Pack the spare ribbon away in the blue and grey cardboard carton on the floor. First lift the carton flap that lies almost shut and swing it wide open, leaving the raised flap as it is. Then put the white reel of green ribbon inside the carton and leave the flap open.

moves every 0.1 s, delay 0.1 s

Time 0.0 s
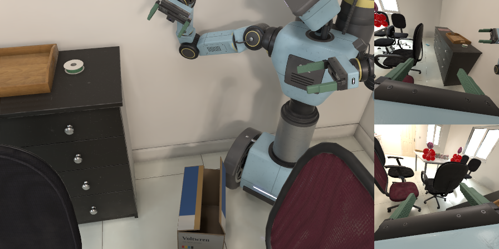C542 R480643536467518407413457523110e504703612 L580643455403523502505512599110e673687428

hold
R499501500
R496507498501500499500
R492518495502500498500
R487530493502501497500
R483542491503501496500
R481555489505502495500
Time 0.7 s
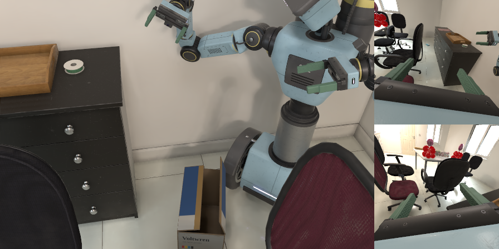C542 R477650534467521408412459523110e506708611 L580643455403523502505511599110e673687428

R482567489506502494500
R485580490508502494500
R490590493509502493500
R496597495510502493500e543541498
R503601496510502493500e549540496
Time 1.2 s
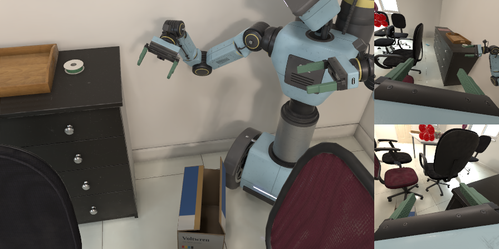C542 R468689528467535413408466521110e520728609 L579643455403524502505511599110e673687428

R509600497509502495500e553536496
R516599497509503496500e556531495
R523595497509502497500e557526493
R531590498510501498500e557520492
R537582499510500499500e556515492
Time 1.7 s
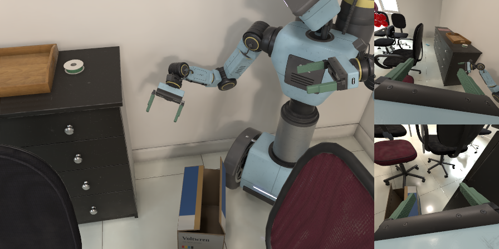C542 R475743526467552421406471520110e549746606 L579643455403524502505511599110e673687428

R542574499510499499500e554510491
R543564499509498499500e549505491
R542553499508498499500e544501492
R538542499507498500500e537499493
R533533498505498500500e530499493
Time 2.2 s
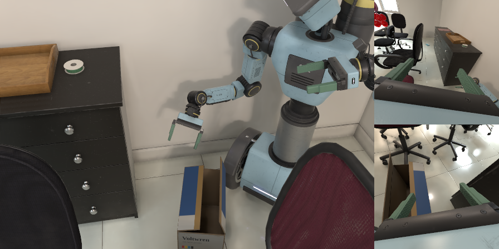C542 R497781526470565431406469513110e577751602 L579643455403523502505511599110e673687428

R524522498504498499500e521499495
R516514499e513499497
R507506500e506499499
hold
R500500500
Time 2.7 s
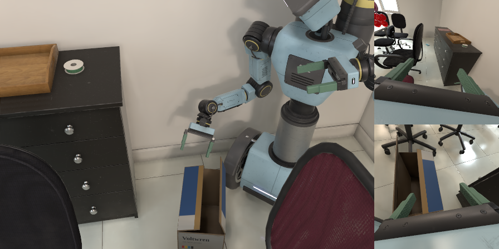C542 R508792525472569434405469508110e588750600 L580643455403523502505511599110e673687428

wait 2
R500502500 L500502500
R500506500e499507500 L500507500e500507500
R500510500e500511500 L500510500e500510500
R500508500e500509500 L500508500e499508500
Re500503500
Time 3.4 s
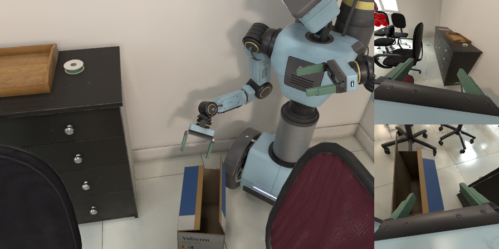C542 R508794525472570434405469508110e588753600 L579646455403524502505511599110e673690428

hold
hold
hold
R500504498
R501511495
R502520491
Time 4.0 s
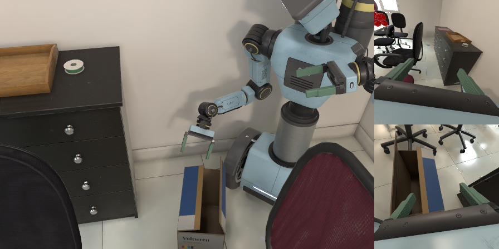C542 R508795525472569434405469508110e588753600 L580646455403523502505511599110e673691428

R502529488
R502536486501499501500
R502540485e494505485
R500538488500500501500e492504486
R498534492500500502500e489503490
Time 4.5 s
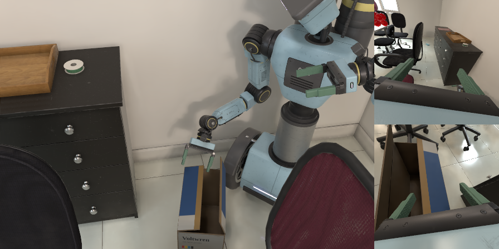C542 R509812518472570434405468507110e585755594 L580646455403523502505512599110e673691428

R493528497501500504500e488503494
R491522499501500506500
R491513500500500507500
R492503501500500507500
R494494501501500505500
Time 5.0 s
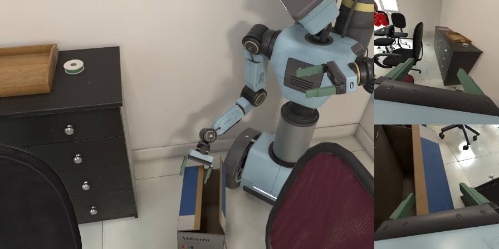C542 R506826516466567434408461507110e580757591 L580646455403523502505511599110e673691428

R495488501
R494483501500500501500
R491481501
R488481501500500501500
R485480501
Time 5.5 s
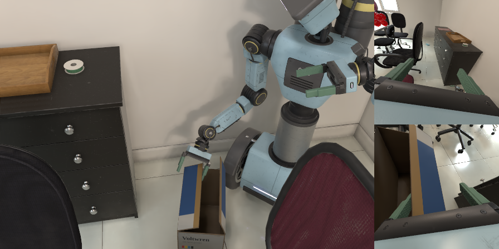C542 R502819517463566435410456507110e581756592 L580646455403523502505512599110e673691428

R482480501500500501500
R479481501
R477485502500500501500
R475487502500501502500e485501495
R474491502
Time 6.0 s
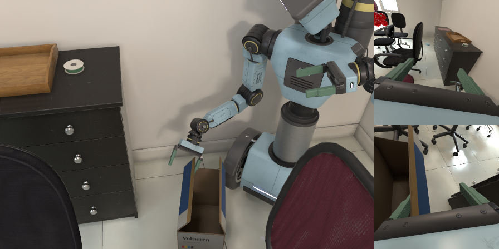C542 R492809517462565435411454507110e575757592 L580646455403523502505511599110e673691428

R473494502501500501500
R472500503501500502500
R472504502
R475510502
R477513502500500502500
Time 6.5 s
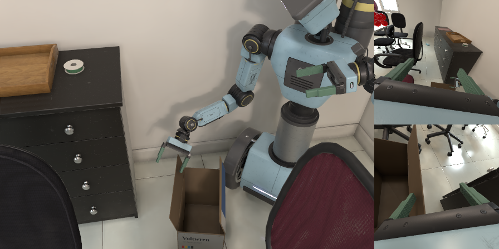C542 R478807518459565436413452507110e563757590 L580646455403523502505511599110e673691428

R481515502501500502500
R485515502
R491512501
R495507501500500501500
R498503500
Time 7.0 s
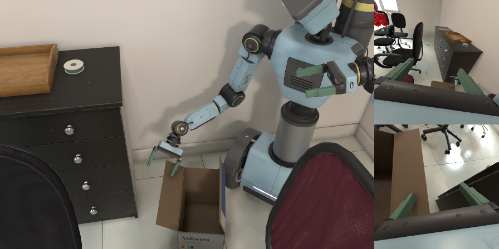C542 R469814519458565436413450506110e553755588 L580646455403523502505511599110e673691428

R499501500
hold
hold
hold
R500496505500501500500
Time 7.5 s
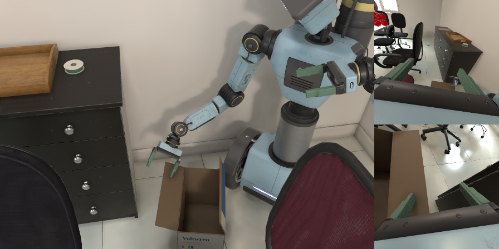C542 R468816519458564436414450506110e553755588 L580646455403523502505511599110e673691428

R499491510500502499500e507501504
R499483518499503499500
R498474525499504499500
R498466531499506498500
R498460532498507498500
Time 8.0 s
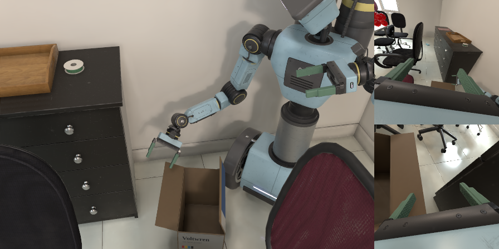C542 R467806528455564438413451512110e557755593 L580646455403523502505511599110e673691428

R499456530498507498500e513498517
R499454526498507497500e510498513
R499451523498507497500e506497511
R499449520498507498500e503497510
R500448516498508498500e499498507
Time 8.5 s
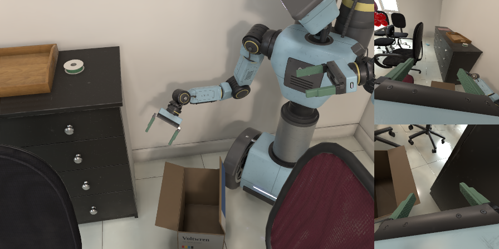C542 R466781543450565442414456525110e562754602 L579646455403523502505511599110e673691428

R500448514498508497500e494498504
R499448511497508497500e488498502
R497446509497508498500e483497500
R496446507497508498500e477496498
R495446506497508498500e470494497
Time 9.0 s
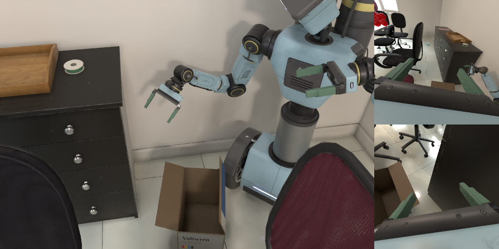C542 R466752550445564447417462540110e558753604 L580646455403523502505511599110e673691428

R493446505496508497500e464492495
R491446505496508497500e459488494
R488446504496509498500e456484493
R485447504496509498500e453476502
R482449504496509498500e453465517
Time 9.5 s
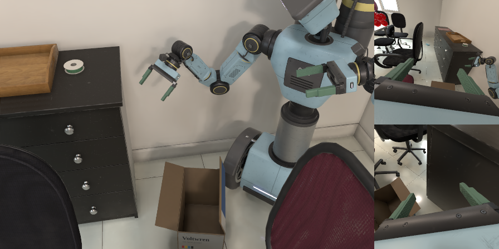C542 R461723553440563452423469556110e538747601 L580646455403523502505511599110e673691428

R478451504496509498500e455459520
R473453505496509498500e459456517
R468456506495509497500e464456513
R463461508495510498500
R460467510495510498500
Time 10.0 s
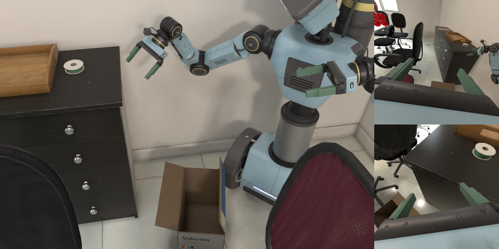C542 R446698556435563458432478570110e515725610 L580646455403523502505512599110e673691428

R456474512494510498500
R452479513494510499500
R449485515494510499500
R449490516494510499500
R448495517494510499500
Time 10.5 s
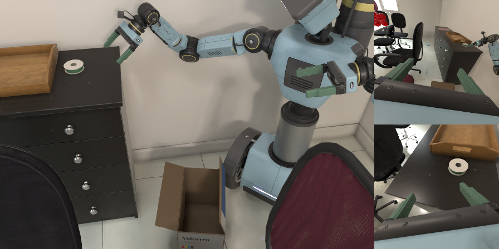C542 R421686562430562464446488584110e504707610 L580646455403523502505511599110e673691428

R448499518494510499500e489475494
R453502517494509499500e490478491
R460503515495508500500e491481490
R472503510496506500500e493487490
R482503505498504500500
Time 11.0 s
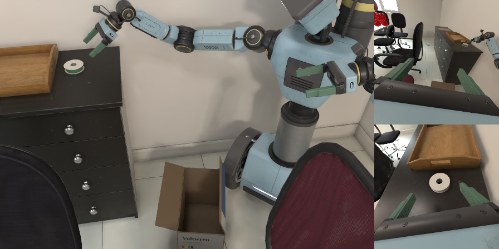C542 R397685572426561470461499592110e498693607 L580646455403523502505512599110e673691428

R491502501
hold
R500501499
hold
R500501499
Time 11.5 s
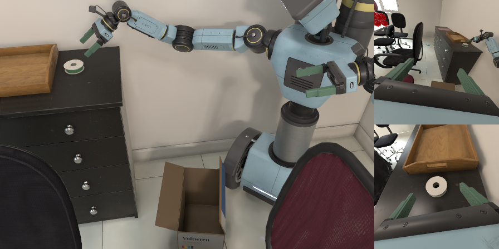C542 R393686572426560471463500593110e496691604 L580646455403523502505511599110e673691428

R498503498
R495507497
R490514494
R485520491
R483524489
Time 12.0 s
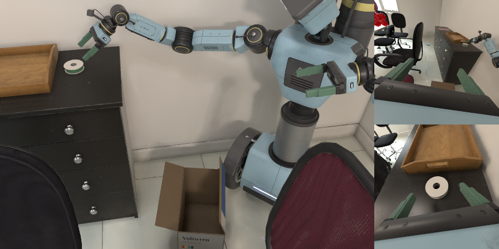C542 R391689571426560471463500593110e496691602 L580646455403523502505512599110e673691428

R482523490499500501500
R484520492
R486518494
R488513495
R490510496
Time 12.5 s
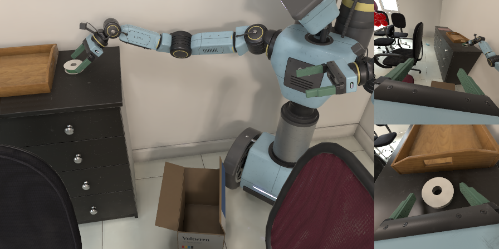C542 R382701566425559470463500593110e493692593 L580646455403523502505512599110e673691428

R494506498
R497505499
hold
R499500499
hold
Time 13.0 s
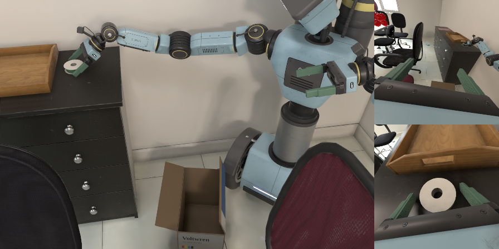C542 R379704565425559470463500593110e492690589 L580646455403523502505512599110e673691428

R500500500
hold
R500500500500500500464
hold
hold
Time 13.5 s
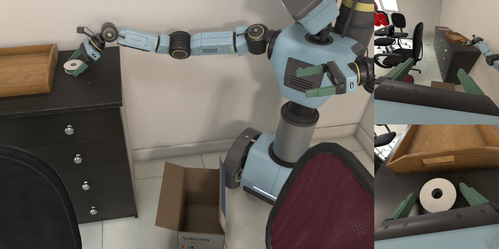C542 R379704565425559470463500593102e492690588 L580646455403523502505511599110e673691428

hold
hold
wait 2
R500497500
R501493501
R503484502
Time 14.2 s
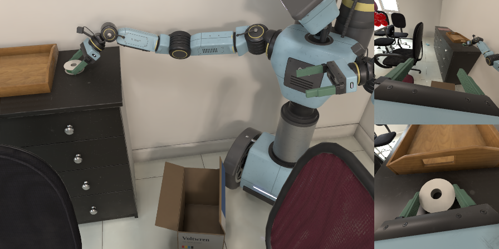C542 R379704564425559470463500593077e492689588 L580646455403523502505511599110e673691428

R506477503
R511472504
R514471505
R512477505e501499509
R508486503e500500503
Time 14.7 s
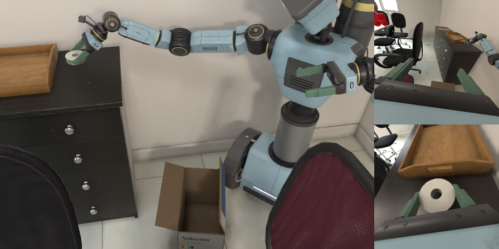C542 R383691566425559471463500593077e493688593 L579646455403523502505512599110e673691428

R504494501
hold
hold
hold
R502497496501499500500
R506494489
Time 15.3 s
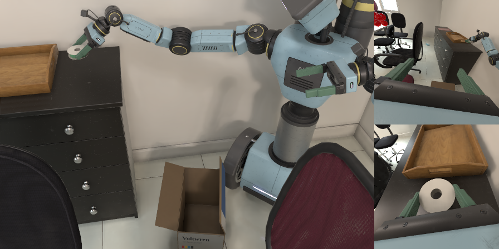C542 R386688567425559470463500593077e493688594 L579646455403523502505511599110e673691428

R511489478502498501500
R515485469503497501500
R520482461504496501500
R523482455504496501500
R525485453504496501500
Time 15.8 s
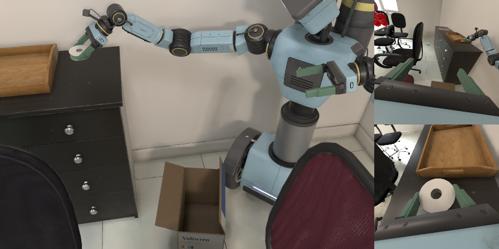C542 R392681554426560470459495591077e493689591 L579646455403523502505511599110e673691428

R526487452504495501500
R527491452505495500500e498502477
R528496453504495500500e499506475
R529502453504495500500e500507478
R530507454504495500500
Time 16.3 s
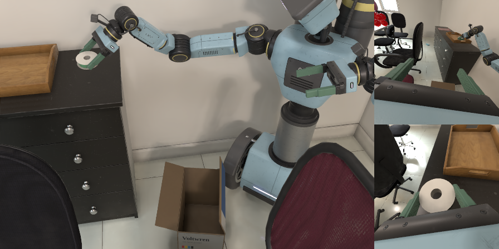C542 R407675528427561469452487587077e492690580 L580646455403524502505511599110e673691428

R530512456504494500500e501506487
R531518458504494500500e502508492
R532525462504494499500e503512493
R532530464504494499500e504515492
R532534468504494499500
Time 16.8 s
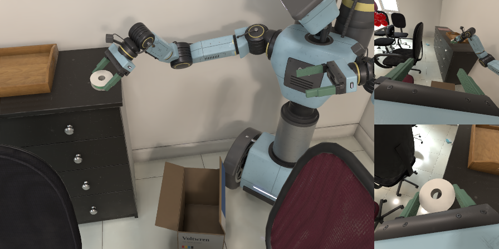C542 R424683505431564466443480580077e493695574 L580646455403523502505511599110e673691428

R532537472504494499500
R531541476504493499500
R531543480504493499500
R531545483504493498500
R531545486503493498500
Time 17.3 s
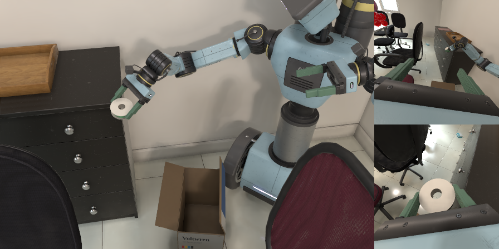C542 R442704491436567463434475571077e496705573 L580646455403523502505511599110e673691428

R531547489503492498500
R530547492503492498500
R529547495503492498500
R531549497503492498500
R531548499503492498500
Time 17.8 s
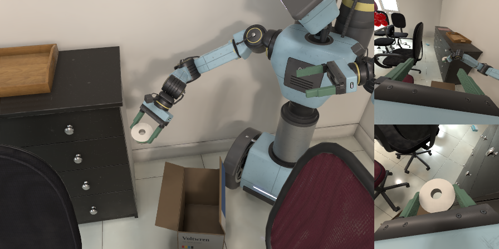C542 R458729486444572459424474559077e501716578 L580646455403523502505511599110e673691428

R531547501503492497500
R531548503502491497500
R531548505502491497500
R531548506502491497500
R531546508502491497500
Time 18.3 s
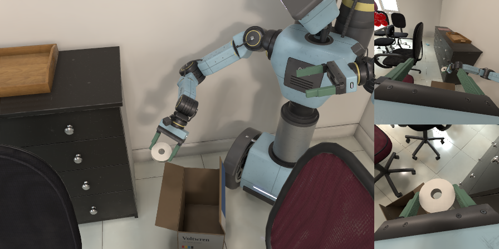C542 R475756487454576454414475545077e506724586 L580646455403523502505511599110e673691428

R533546510502490497500
R533546511502490497500
R532545513501490497500
R534545514501490496500e515512517
R534543516501490496500e518513516
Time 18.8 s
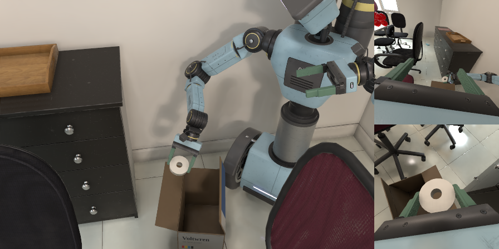C542 R493781492467580450406479528077e513730595 L580646455403523502505511599110e673691428

R534542516501490497500e516510515
R531538516501491497500
R527532515500492497500
R519522510500494497500
R511514507
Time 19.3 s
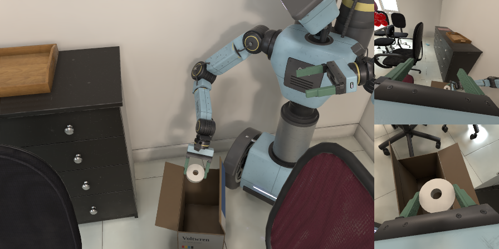C542 R510802501481582446402485511077e520735602 L579646455403523502505511599110e673691428

R505506503500498499500
R502501501500499500500
hold
hold
R500505501501500500500
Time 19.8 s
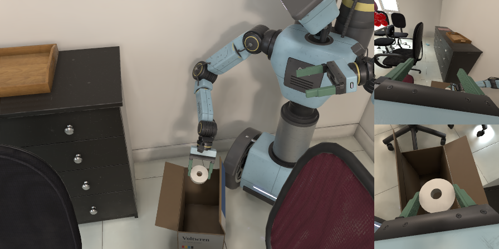C542 R513805503484582446401486508077e521735603 L580646455403523502505511599110e673691428

R500511503503500499500
R500521506507501497500
R501530508510501496500
R501538511512501496500
R501542513514501496500
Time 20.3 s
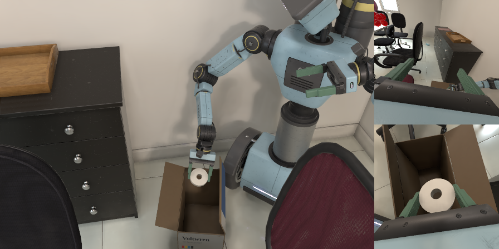C542 R513814505487588454401489508077e522737600 L580646455403523502505511599110e673691428

R502543513513501496500
R503543513512500496500
R503540512510500496500
R504538510508501497500
R505537510506501498500
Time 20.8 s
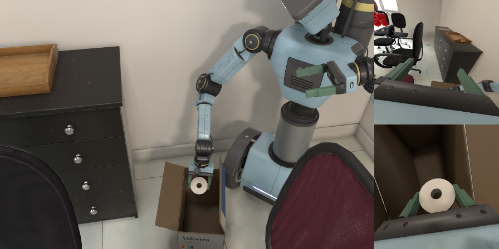C542 R514837511494597475400495506077e526743588 L580646455403524502505512599110e673691428

R505536509505500499500
R505536509505500499500
R505535508505500499500
R505531508504501498500
R504527508504501499500
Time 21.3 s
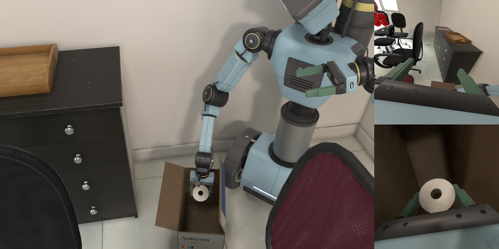C542 R517855516496599484400497507077e533748574 L580646455403524502505511599110e673691428

R503522507503500499500
R502516504502500500500
R501511503502500500500
R501506502
R500503501
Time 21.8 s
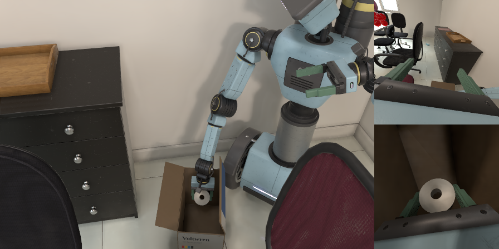C542 R519868519498599490400499507077e541750558 L580646455403524502505512599110e673691428

hold
R500500500
hold
hold
R500500500500500500519
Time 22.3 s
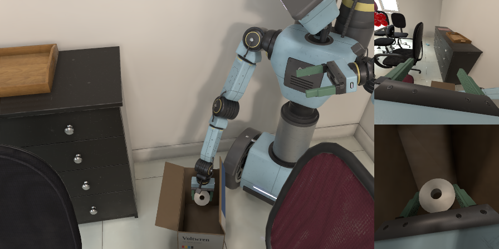C542 R519868519498599490400499507077e543749555 L580646455403523502505511599110e673691428

hold
R500500500
hold
hold
R499497500
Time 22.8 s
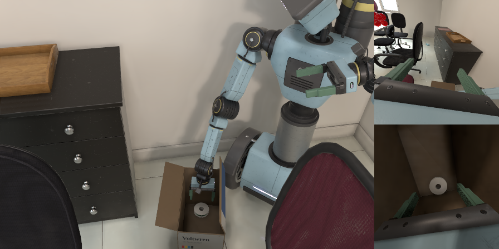C542 R519868519498599490400499507096e543749556 L580646455403523502505511599110e673691428

R499493499
R498487497498500500500
R497480495497500501500
R496471494496500501500
R496464491495500501500
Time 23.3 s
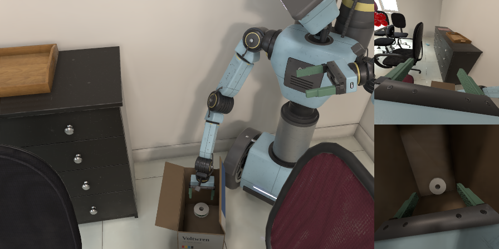C542 R518863518497599488400498507096e537749568 L580646455403523502505511599110e673691428

R494459489495500502500
R494456488494500502500
R494455488494499501500
R495455489495499501500
R496453490496500502500
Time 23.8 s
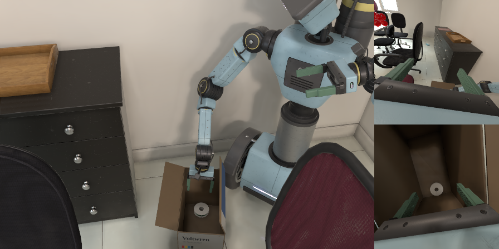C542 R515841513494597479400496507096e526743585 L580646455403523502505511599110e673691428

R497451491496500502500
R498451491497500501500
R498450490497500502507
R498450488496499503500
R498452487496499503512
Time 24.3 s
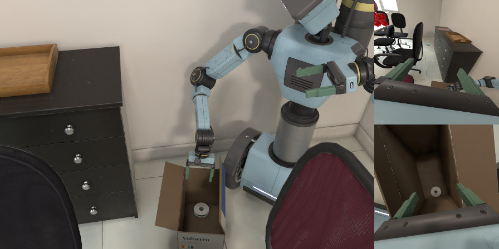C542 R514817509491596473401493507096e518735594 L580646455403523502505511599110e673691428

R497456487496500503500
R498463488496500503500
R498473491496500503500
R499484495
R500493498
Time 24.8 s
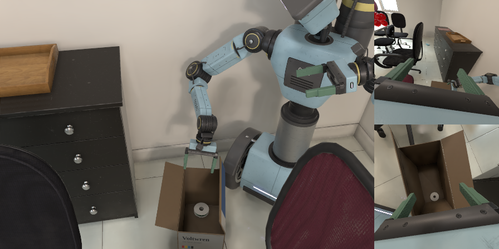C542 R512793502485592465401487508108e513730595 L580646455403523502505511599110e673691428

hold
hold
hold
hold
hold
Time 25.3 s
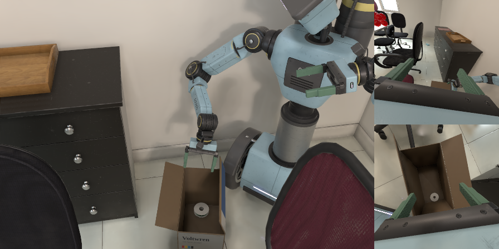C542 R512791502485592465401487508108e513730595 L580646455403523502505511599110e673691428

hold
hold
hold
hold
hold
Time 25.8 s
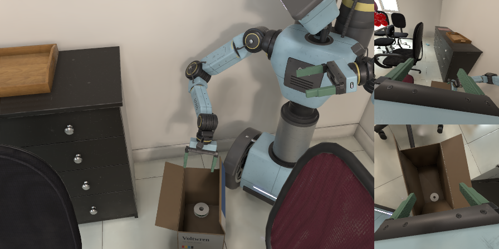C542 R512791502485592464401487508108e513730595 L580646455403523502505512599110e673691428

done
